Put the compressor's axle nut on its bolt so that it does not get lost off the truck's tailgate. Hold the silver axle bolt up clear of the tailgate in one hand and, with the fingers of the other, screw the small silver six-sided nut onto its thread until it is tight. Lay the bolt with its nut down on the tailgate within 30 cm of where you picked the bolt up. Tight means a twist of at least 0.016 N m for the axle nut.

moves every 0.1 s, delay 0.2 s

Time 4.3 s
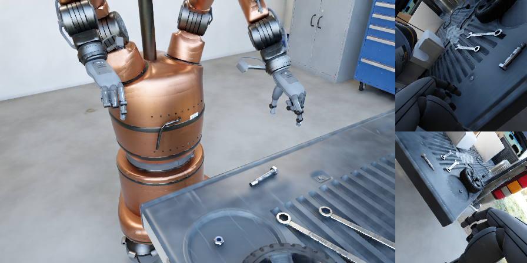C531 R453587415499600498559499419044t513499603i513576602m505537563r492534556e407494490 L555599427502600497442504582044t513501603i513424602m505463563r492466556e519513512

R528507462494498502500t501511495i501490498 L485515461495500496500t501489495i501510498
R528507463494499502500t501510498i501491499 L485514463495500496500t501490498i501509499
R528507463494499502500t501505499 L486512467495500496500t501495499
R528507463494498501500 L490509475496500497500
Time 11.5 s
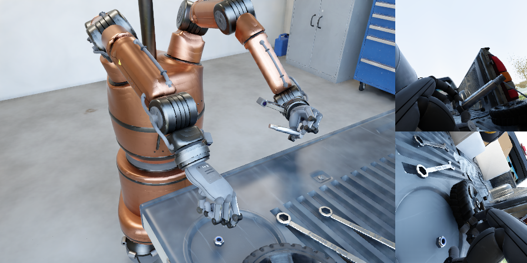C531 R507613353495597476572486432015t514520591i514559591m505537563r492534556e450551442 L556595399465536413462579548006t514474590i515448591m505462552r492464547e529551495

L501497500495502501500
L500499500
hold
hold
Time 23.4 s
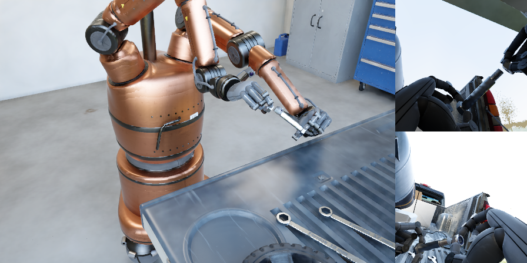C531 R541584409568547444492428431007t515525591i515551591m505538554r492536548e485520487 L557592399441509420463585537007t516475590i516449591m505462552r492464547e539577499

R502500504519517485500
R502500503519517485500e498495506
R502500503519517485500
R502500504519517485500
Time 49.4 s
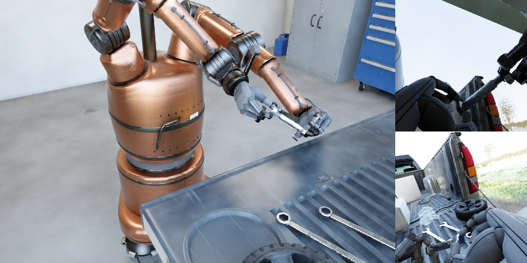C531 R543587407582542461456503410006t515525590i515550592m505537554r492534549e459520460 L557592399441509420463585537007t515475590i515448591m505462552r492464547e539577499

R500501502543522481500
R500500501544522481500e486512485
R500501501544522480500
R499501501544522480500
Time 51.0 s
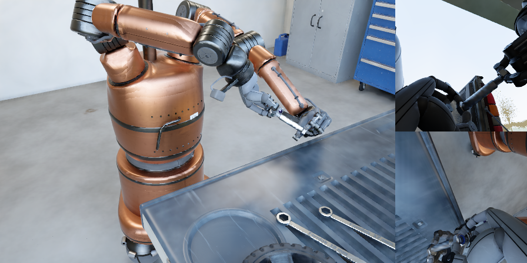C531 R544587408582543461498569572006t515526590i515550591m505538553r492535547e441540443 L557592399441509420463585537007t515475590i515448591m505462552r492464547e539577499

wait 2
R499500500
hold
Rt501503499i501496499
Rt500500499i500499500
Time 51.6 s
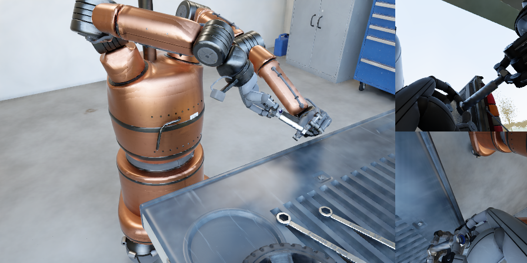C531 R544587408582543461498569572006t515526590i515550591m505538553r492535547e441540443 L557592399441509420463585537007t515475590i515448591m505462552r492464547e539577499

Rt500498500i500502500
Rt499496500i499504500
Rt499493500i499509499m500499502r500499502
Rt499493500m500499506r500499504
Rt499496501i499505500m500498506r500499505
Rt500501500i500501500m500499506r500499505
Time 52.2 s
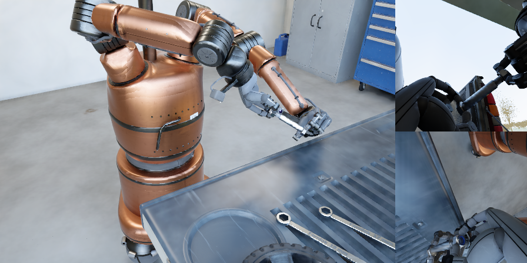C531 R544587408582543461498569572012t514521590i515555592m505538553r492535548e441540443 L557592399441509420463585537007t515475590i515448591m505462552r492464547e539577499

Rt500502500m500500504r500500504
Rm500501503r500500503
R498498502495497502500m500501502
R494497504485492506500
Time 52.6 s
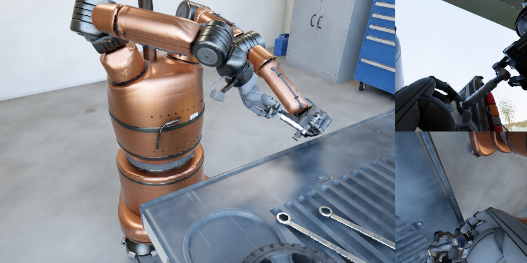C531 R544587408582543461498569572016t514519590i514559591m505536560r492534554e441540443 L557592399441509420463585537007t515475590i515448591m505462552r492464547e539577499

R492496505473487511500
R492496504462482516500
R494498502455478520500
R497499500453477521500
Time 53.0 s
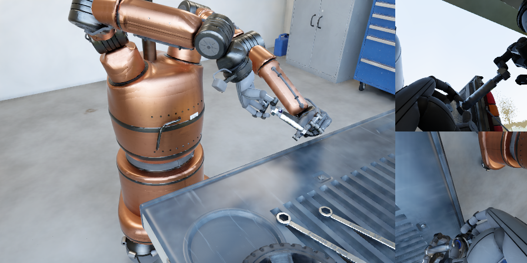C531 R542586410582542461484582555016t514519590i514559591m505537562r492534555e441534445 L557592399441509420463585537007t515475590i515448591m505462552r492464547e539577499

R499499499454477521500
R499499499454477521500
R499499499453478520500e516487516
R499499499453477520500
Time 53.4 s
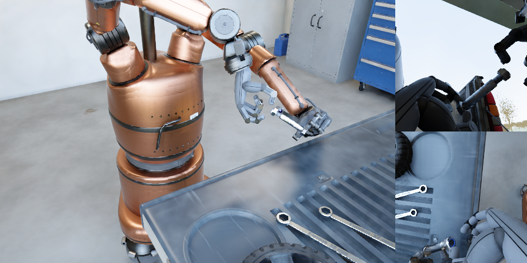C531 R540586410583541462450585483016t514519590i514559591m505537562r492534555e447521455 L557592399441509420463585537007t515475590i515448591m505462552r492464547e539577499

R500499499453477521500
R500498499453477521500
R501497499453477520500
R501497499453477520500
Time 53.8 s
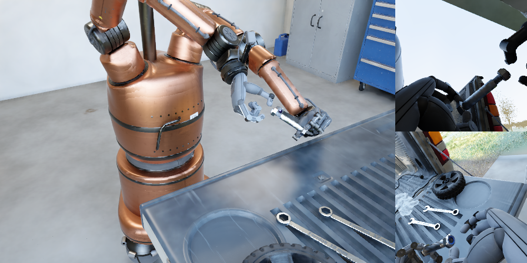C531 R540586409583541462448533421016t514519590i514559591m505537562r492534555e454517460 L557592399441509420463585537007t515475590i515448591m505462552r492464547e539577499

R501497500452476521500
R501497500452476521500
R501498501463482516500
R501499501482491507500
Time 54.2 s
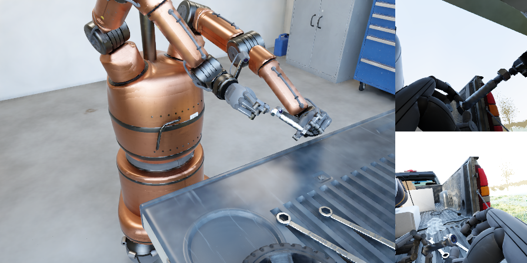C531 R540585409583542462480459411016t514519590i514559591m505537562r492534555e458521459 L557592399441509420463585537007t515475590i515448591m505462552r492464547e539577499

hold
hold
hold
hold
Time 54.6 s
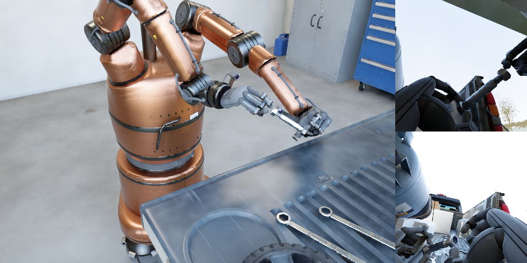C531 R540585409583541462502430429016t514519590i514559591m505537562r492534555e460523458 L557592399441509420463585537007t515475590i515448591m505462552r492464547e539577499

hold
hold
R500499500
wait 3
R503500497501499501500t501505500i501495500
R506501495501498502500
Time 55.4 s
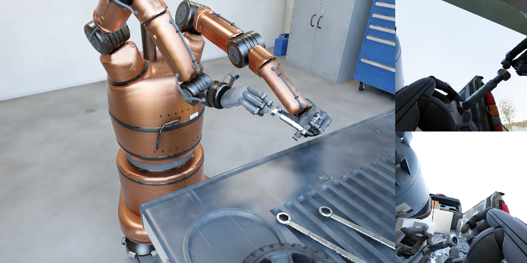C531 R540585409583541462502430428016t514519590i514559591m505537562r492534555e460523458 L557592399441509420463585537007t515475590i515448591m505462552r492464547e539577499

R507503495501498501500i500495500
R507503497i500495500
Rt500501500i500495500
R501500500t500498500i501495500
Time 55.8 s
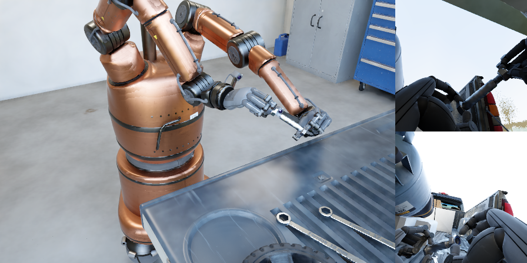C531 R542585407583543464504431428010t515524590i515555591m505537562r492534555e460524458 L557592399441509420463585537007t515475590i515448591m505462552r492464547e539577499

Rt500499500i500499500
Rt500503499i500498499m500500499r500500499
Rt500507498i500496498m500500497r500500497
Rt500507497i501495497
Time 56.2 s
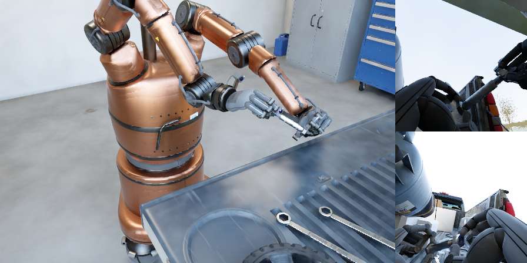C531 R543586407583543465505431427008t515523590i515550592m505537562r492534555e461525457 L557592399441509420463585537007t515475590i515448591m505462552r492464547e539577499

Rt500507498i501493497m500500497
Rt501507498m500500497r500500498
R500499501503501499500r500500498
R500500501518509493500t501507497m500500497r500500498
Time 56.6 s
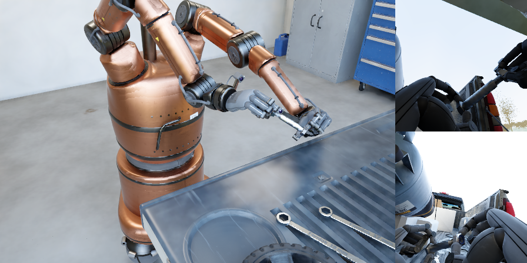C531 R543586407583543465505431427006t515525590i515551591m505537559r492534553e461525457 L557592399441509420463585537007t515475590i515448591m505462552r492464547e539577499

R500500500534518486500r500500498
R499501501543522483500
R499501502544522482500m500500498r500500498
R500501502544522482500
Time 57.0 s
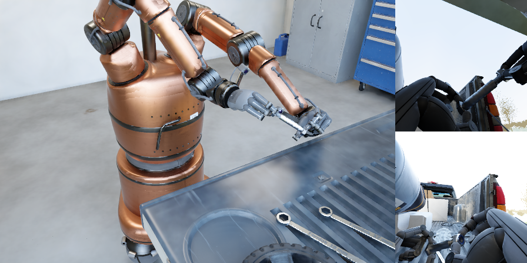C531 R543586406583543465487453413006t515525590i515550592m506537556r492534550e460523458 L557592399441509420463585537007t515475590i515448591m505462552r492464547e539577499

R500501501544522483500
R500500501544523482500m500501498r500501499e491495499
R500500502544523482500
R500501501544522482500
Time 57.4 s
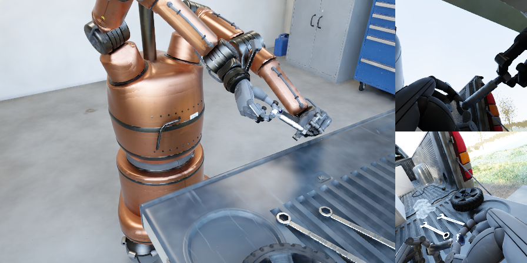C531 R543587407583543465453520414006t515526590i515550592m506537554r492534548e457519461 L557592399441509420463585537007t515475590i515448591m505462552r492464547e539577499

R500500501544522482500
R500500501545522482500r499501499
R500500502545522482500
R500500502544522482500
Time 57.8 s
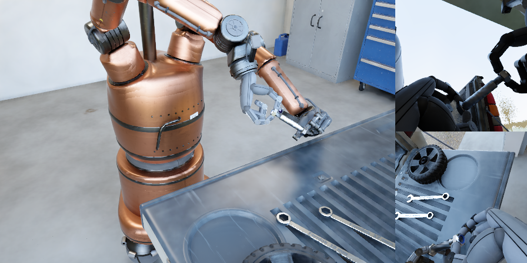C531 R544587407583543464446576465006t515526590i515550591m506538552r492535548e453520457 L557592399441509420463585537007t515475590i515448591m505462552r492464547e539577499

R500500501544522482500
R500499501544522482500
R500499501541520483500e484537480
R500499500526512489500 Lt501491496
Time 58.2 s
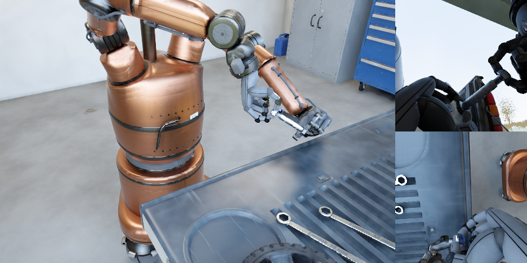C531 R544587408583543464470588536006t515526590i515550591m506538552r491536547e447531448 L557592399441509420463585537007t515475590i515448591m505462552r492464547e539577499

R499500499510504496500
hold
hold
hold
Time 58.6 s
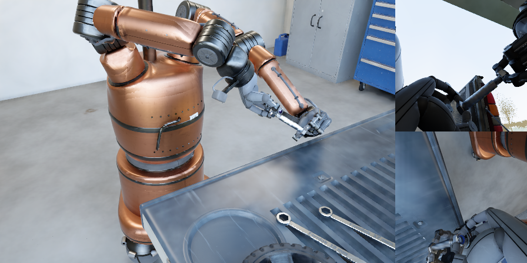C531 R544587407583543465494569572006t515526590i515550591m506538552r491536547e443541443 L557592399441509420463585537007t515475590i515448591m505462552r492464547e538577499

hold
R500500502
hold
hold
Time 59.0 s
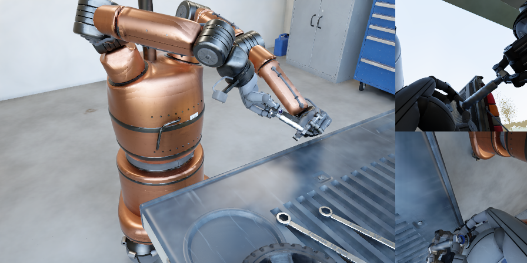C531 R544587407583543465494569572006t515526590i515550591m506538552r491536547e443541443 L557592399441509420463585537007t515475590i515448591m505462552r492464547e538577499

hold
Rt500503499i501496499
Rt500500499i500499500
Rt500498500i500502500
Rt500495501i500504499
Rt499492501i499508499m500499502r500499502
Ri499508500m500499505r500499504
Rt499499499i499505500r500500505
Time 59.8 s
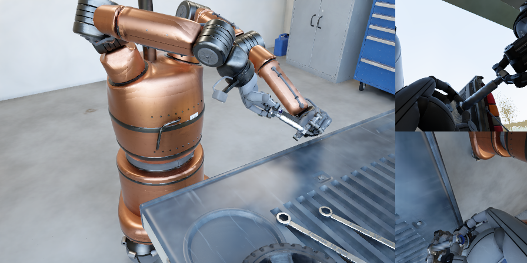C531 R544587408583543465494570572009t515523590i515552592m506538552r491536547e442541443 L557592399441509420463585537007t514475590i515448591m505462552r492464547e539577499

Rm500500505r501499505
Rm500500505r501499504
Rt500501500m500500505r500499503
R497498501495498502500
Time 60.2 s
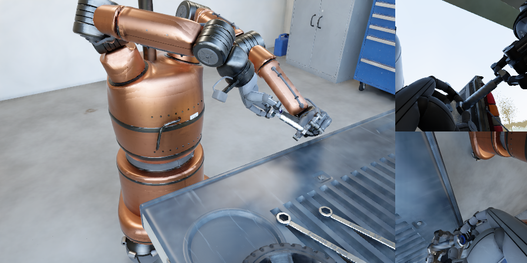C531 R544587408583543465494570572017t514519590i514560591m506537557r491535552e442541443 L557592399441509420463585537007t514475590i515448591m505462552r492464547e539577499

R493497503485493506500r500500501
R491495504473486510500r500500501
R492497504462480515500
R495498502456477518500
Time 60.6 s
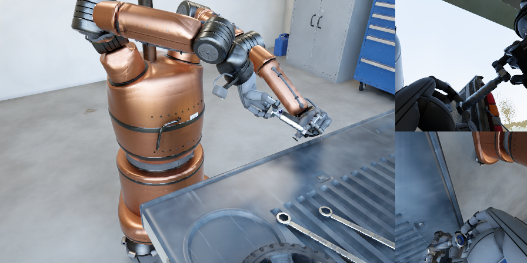C531 R543586408583543465488576564016t514520590i514560591m506537562r491534555e442538444 L557592399441509420463585537007t514475590i515448591m505462552r492464547e539577499

R498499501454476519500
R499499500453476519500
R499499499453477519500
R499499499453477519500e513484516
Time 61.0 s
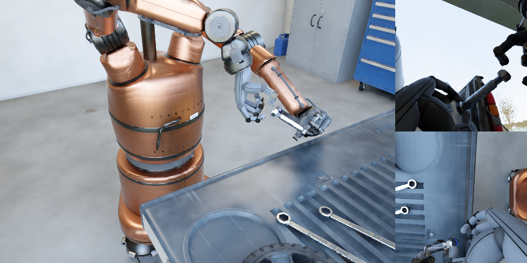C531 R540586409584543466455589501016t514520590i514560591m505537562r491534555e445525451 L557592399441509420463585537007t514475590i515448591m505462552r492464547e539577499

R499499499453476519500
R499499498452476519500
R501498499452476519500
R502497500453475518500
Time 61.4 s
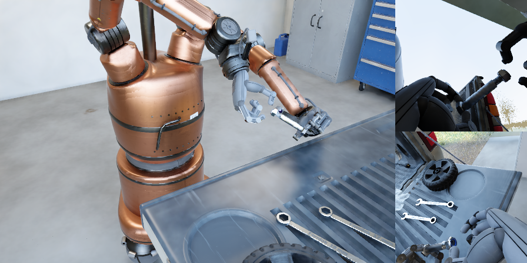C531 R540586409583544466446549431016t514520590i514560591m505537562r491534555e450517458 L557592399441509420463585537007t514475590i515448591m505462552r492464547e539577499

R501497499453475518500
R501498499453476518500
R502498500452476518500
R501498502463480514500
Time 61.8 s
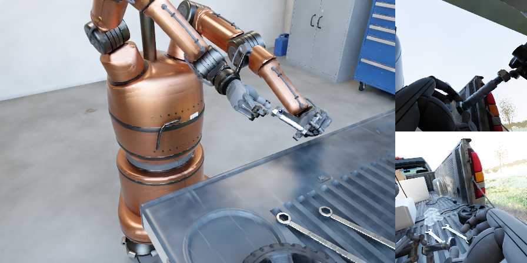C531 R540585408583544466469486406016t514520590i514560591m505537562r491534555e454520458 L557592399441509420463585537007t514475590i515448591m505462552r492464547e539577499

R500498502482490507500
R500499501
hold
hold
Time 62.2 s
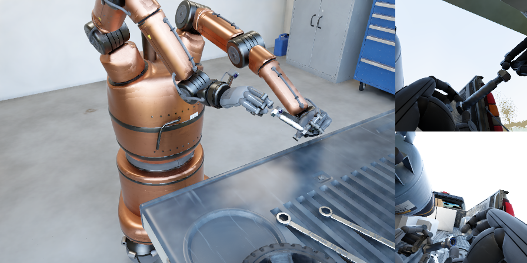C531 R540585408583544466507431428016t514520590i514560591m505537562r491534555e455523456 L557592399441509420463585537007t514475590i515448591m505462552r492464547e539577499

hold
hold
R500498500
hold
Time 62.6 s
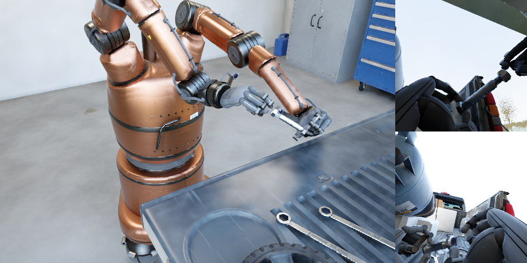C531 R540585408583544466507431428016t514520590i514560591m505537562r491534555e456523456 L557592399441509420463585537007t514475590i515448591m505462552r492464547e539577499

hold
hold
R503502499499500499500t501505500i501495500
R506505499
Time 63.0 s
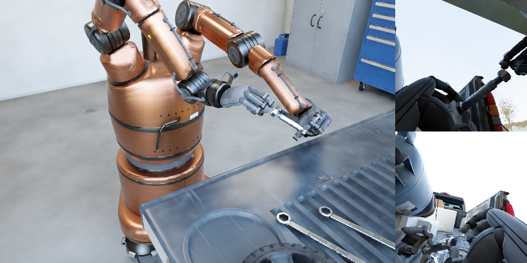C531 R540584408583544466507431428016t514520590i514560591m505537562r491534555e455523456 L557592399441509420463585537007t514475590i515448591m505462552r492464547e539577499

R507506498
R507503498t500502500i500496500 Lt502492497i502508495
R504502499i500496500
Rt499497500i500496500
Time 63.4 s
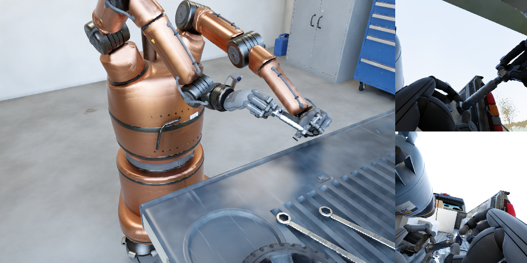C531 R543586407583543465506431428009t515524590i515555591m506537562r491534555e457526455 L557592399441509420463585537007t514475590i515448591m505462552r492464547e539577499

hold
Rt500502499i500499499
R500499500t501506498i501497498m500500497r500500498
Rt501508497i501494497
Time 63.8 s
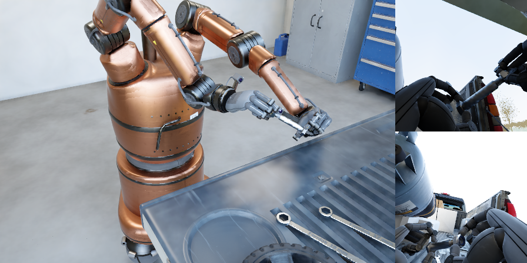C531 R544587407583543465506431428009t514522590i515551591m506537562r491534555e458527455 L557592399441509420463585537007t515475590i516448591m505462552r492464547e539577499

Rr500500497
Rm500500497
R500499501503501498500t500506498i501493497r500500498
R500500500518509492500m500500497r500500498
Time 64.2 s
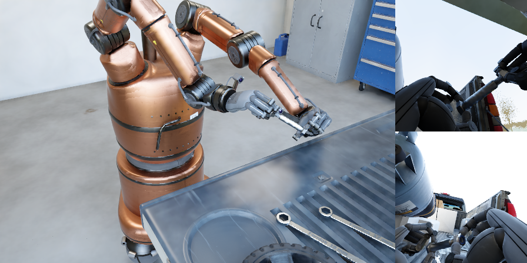C531 R544587407583543465506431428006t515525590i515551591m506537559r491534553e458527455 L557592399441509420463585537007t515475590i516448591m505462552r492464547e539577499

R499500500535517486500m500500497r500500498
R499501502543521483500
R499501502545523483500m500500498r500500498
R500501501545523483500e493491503
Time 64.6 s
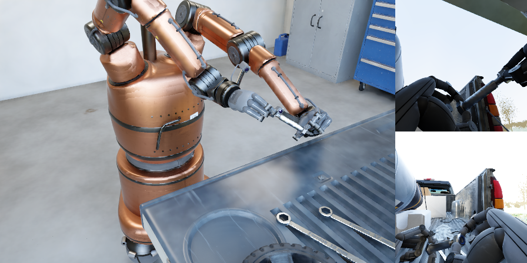C531 R543587407584542466484459410006t514525590i515551591m506537556r491534551e457525456 L557592399441509420463585537007t515475590i516448591m505462552r492464547e539577499

R500501502545522482500m500501498r500501498
R499501502545522482500
R500500502544522483500
R500500502545522483500e490506492
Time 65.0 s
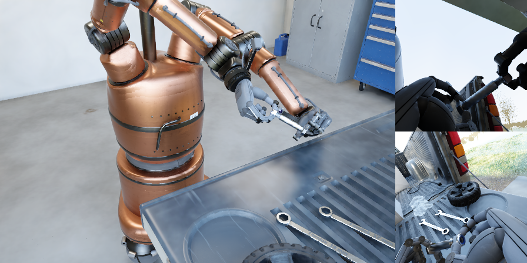C531 R543587407584542466452529417006t514525590i515551591m506538553r491535548e455521457 L557592399441509420463585537007t515475590i516448591m505462552r492464547e539577499

R500500502545522483500r500501499
R500501501545522483500
R500500502545522483500
R500500502545522482500
